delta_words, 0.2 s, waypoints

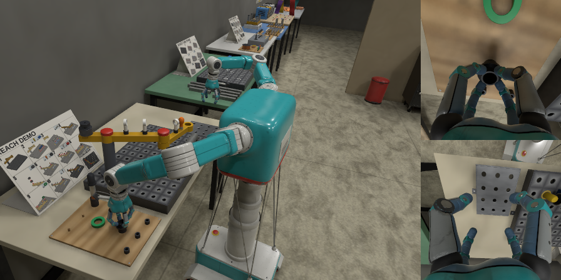R 53 689 1663, -1 100 0, -85 -1 -52, 80, tips 0 -47 123, 47 0 123, 0 47 123, -47 0 123. L -273 859 828, -1 100 1, -62 -1 78, 24, tips 0 17 123, 19 0 123, 0 -21 123, -18 0 123. Base. Camera 868, 4 50 86, 100 -7 0

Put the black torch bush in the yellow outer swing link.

R right 0 close 1i501500500m500500500r500500500 L up 15 away 1 close 15t500489495i486500493m500514494r513500494 B500500500
